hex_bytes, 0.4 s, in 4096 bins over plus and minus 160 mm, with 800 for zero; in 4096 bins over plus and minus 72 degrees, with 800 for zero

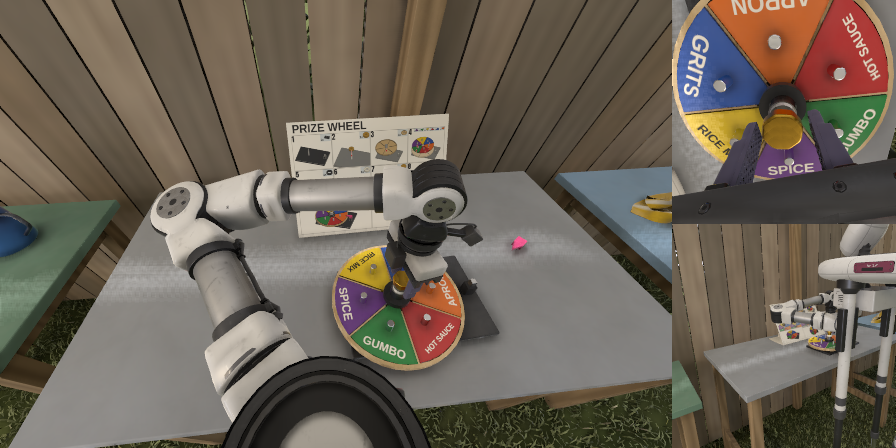R 131 435 256, 0 100 0, 27 0 -96, 47. Base. Camera 548, 0 73 68, 100 0 0

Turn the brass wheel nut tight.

8037F68028028004B591C800800800
